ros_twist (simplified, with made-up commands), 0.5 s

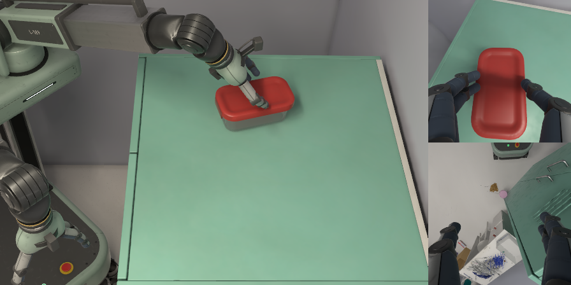R 682 -170 1200, 0 0 -100, 0 100 0, 126, tips 0 -75 146, 12 74 147, -12 74 147. L 702 383 1294, 23 54 -81, 87 -48 -8, 67, tips 0 44 146, 12 -40 146, -12 -40 147. Camera 1301 -395 2283, -43 47 -77, 71 70 2

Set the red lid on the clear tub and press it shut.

right_twist: {linear: {x: 0.000, y: 0.000, z: 0.000}, angular: {x: 0.00, y: 0.00, z: 0.00}}
right_gripper: {position: 0.126}
right_thumb: {thumb_x: 0.000, thumb_y: 0.000, thumb_z: 0.000}
right_index: {index_x: 0.000, index_y: 0.000, index_z: 0.000}
right_middle: {middle_x: 0.000, middle_y: 0.000, middle_z: 0.000}
left_twist: {linear: {x: 0.000, y: 0.000, z: 0.000}, angular: {x: 0.00, y: 0.00, z: 0.00}}
left_gripper: {position: 0.059}
left_thumb: {thumb_x: 0.000, thumb_y: -0.001, thumb_z: 0.000}
left_index: {index_x: 0.000, index_y: -0.001, index_z: 0.000}
left_middle: {middle_x: 0.000, middle_y: 0.000, middle_z: 0.000}
